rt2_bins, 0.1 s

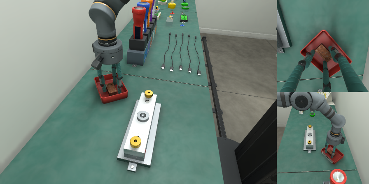R 693 73 26, -1 0 -100, 80 60 0, 58. Camera 472 563 462, 16 -73 -66, -97 -24 2

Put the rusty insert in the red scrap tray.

0 128 128 138 128 128 128 139
